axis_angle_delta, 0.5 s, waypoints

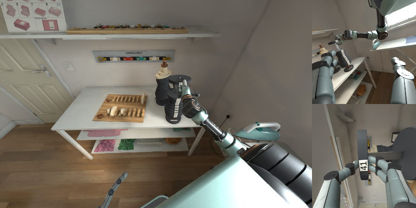R 587 -446 413, 91 -41 1, 1 0 -100, 16, tips 0 -18 144, 12 15 146, -12 15 146. L 195 17 309, 15 -99 5, -90 -16 -40, 126, tips 0 75 145, 12 -74 147, -12 -74 147. Base. Head -26 43. Camera 126 -37 784, 66 -32 -68, -44 -90 0

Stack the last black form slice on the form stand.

right position: 0.0 0.0 -5.2; rotation: 0.33 -0.81 -0.49 0.3; gripper: 0.1; thumb: 0.0 2.7 -1.4; index: 0.0 -2.0 -0.9; middle: 0.0 -2.1 -0.9
left position: 0.0 0.1 0.1
base: 0.0 0.0 0.0
head: 0.6 0.2
